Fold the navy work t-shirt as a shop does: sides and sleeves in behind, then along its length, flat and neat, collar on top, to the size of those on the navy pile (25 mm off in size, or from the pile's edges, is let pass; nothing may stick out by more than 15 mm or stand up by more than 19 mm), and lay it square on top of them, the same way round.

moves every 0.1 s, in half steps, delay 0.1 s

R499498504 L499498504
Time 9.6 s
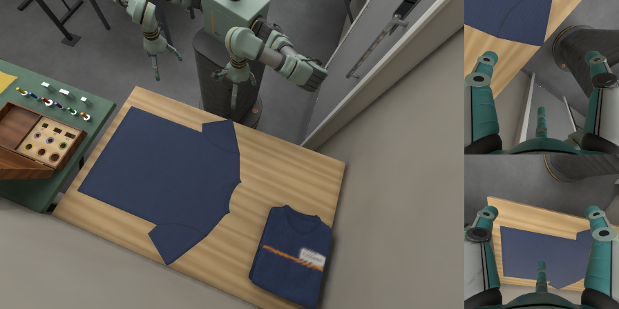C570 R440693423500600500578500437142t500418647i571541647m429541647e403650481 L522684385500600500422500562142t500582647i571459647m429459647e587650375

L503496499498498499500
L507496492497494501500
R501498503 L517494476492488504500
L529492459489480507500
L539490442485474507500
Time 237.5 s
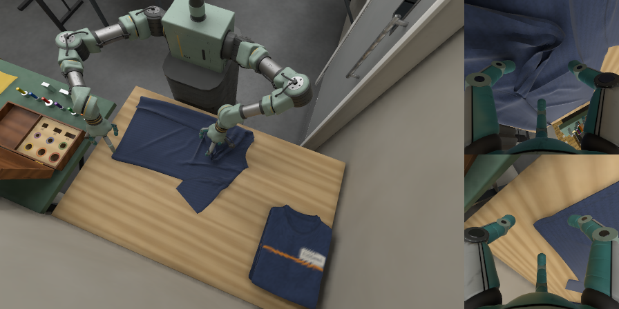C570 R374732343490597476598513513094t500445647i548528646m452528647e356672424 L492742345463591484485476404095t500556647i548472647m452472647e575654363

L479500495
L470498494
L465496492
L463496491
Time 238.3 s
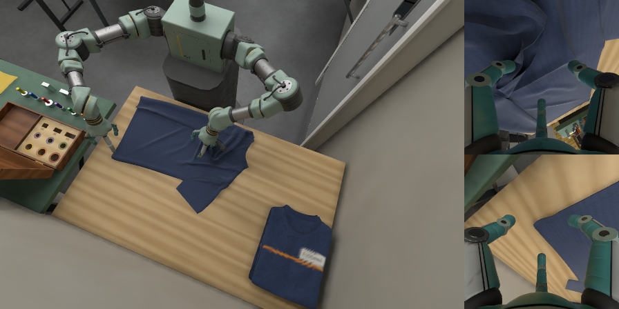C570 R374732343490597476598513513094t500445647i548528646m452528647e356672424 L480742341463591484485477404095t500556647i548472647m452472647e563653358

L461498491
L459498490
L456496491
L455498491
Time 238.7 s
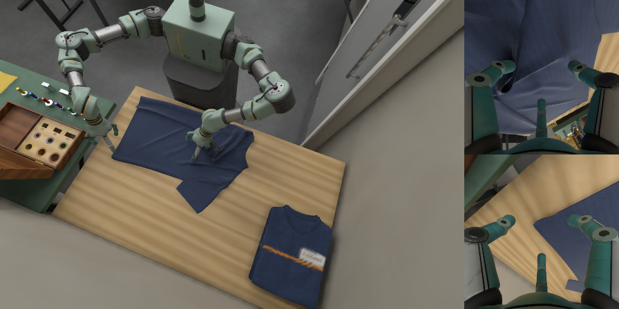C570 R374732343490597476598513513094t500445647i548528646m452528647e356672424 L474742339463592484485477404095t500556647i548472647m452472647e556652355

L456498491
L459498490
L463496491
L469496491
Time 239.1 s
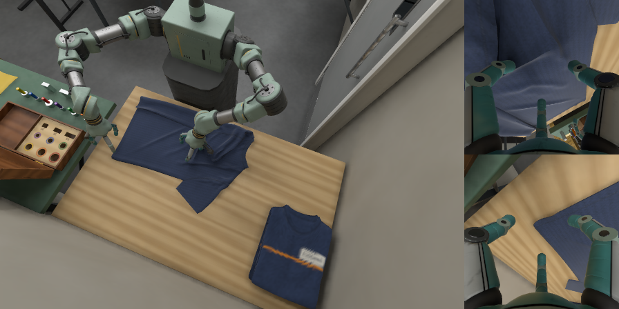C570 R374732343490597476598513513094t500445647i548528646m452528647e356672424 L467742337463592484485477404095t500556647i548472647m452472647e549652353

L477494492
L481488493
L485478495e492504497
L487466495e496498501
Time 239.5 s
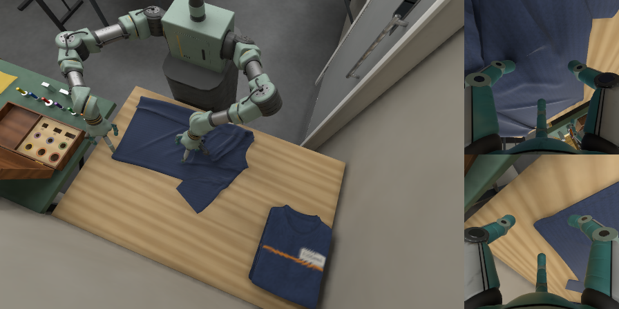C570 R374732343490597476598513513094t500445647i548528646m452528647e356672424 L463741336463591484485477404095t500556647i548472647m452472647e546652353

L491458495
L495454496
L496456499
L497466501
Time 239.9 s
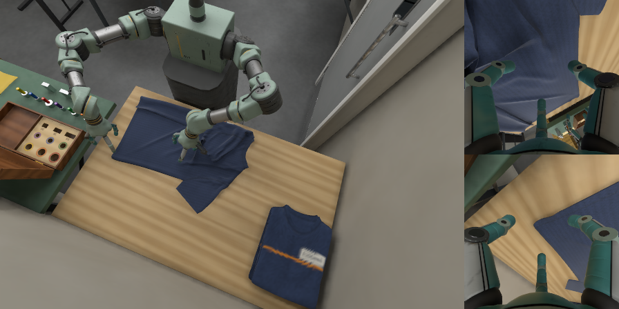C570 R374732343490597476598513513094t500445647i548528646m452528647e356672424 L461734335463591484485477404095t500556647i548472647m452472647e546649354

L499476502
hold
L500492500
hold
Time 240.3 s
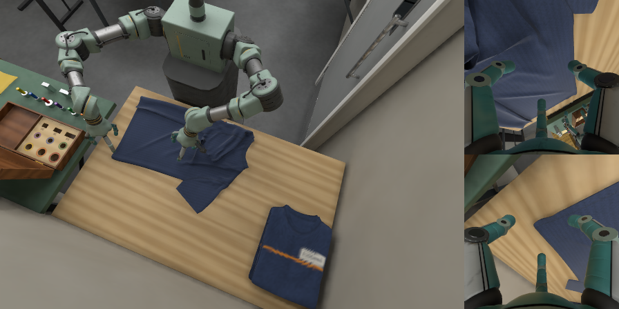C570 R374732343490597476598513513094t500445647i548528646m452528647e356672424 L461731335463591484485477404095t500556647i548472647m452472647e547648355

hold
hold
L506498506500502500500
L511498512500504500500
L521498520502510501500
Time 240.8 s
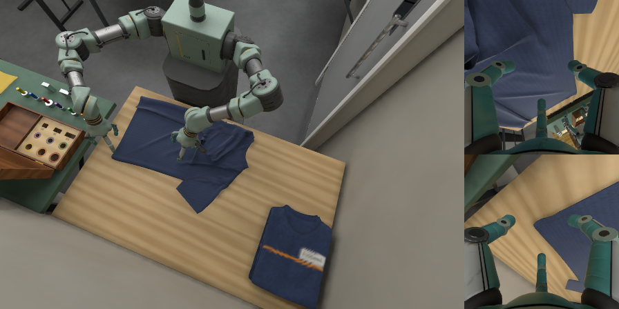C570 R374732343491597476598513513094t500445647i548528646m452528647e356672424 L462731335463591484484477404095t500556647i548472647m452472647e547648355

L527498526502514501500
L535498533502518501500
L538500537502520501500
L539500539502522501500
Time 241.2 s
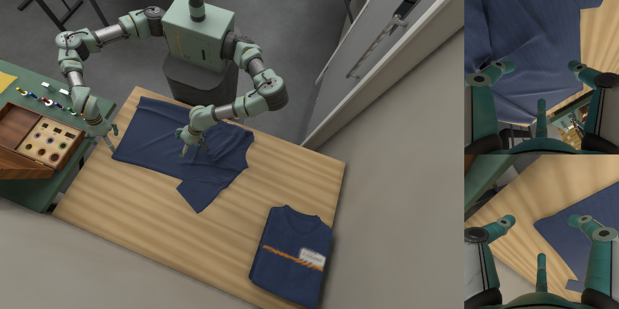C570 R374732343491597476598513513094t500445647i548528646m452528647e356672424 L466731340461591488475477406095t500556647i548472647m452472647e553648356

L537502538502522501500
L534502535502524501500
L531502532502524501500
L528502529504524501500
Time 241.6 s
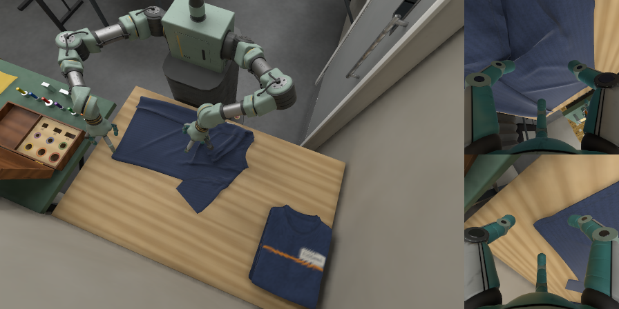C570 R374732343490597476598513513094t500445647i548528646m452528647e356672424 L472732346460591495463478410095t500556647i548472647m452472647e560649358

L526504528502522501500
L523512525502518501500
L521522524e516524497
L516534520503506499500
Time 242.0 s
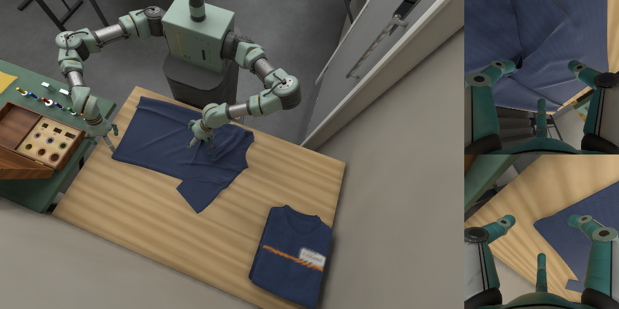C570 R374732343490597476598513513094t500445647i548528646m452528647e356672424 L476734350459591500453479414095t500556647i548472647m452472647e565651359

L513544517e497520490
L508542513e486508491
L505530510e483500494
L498514506e485498495
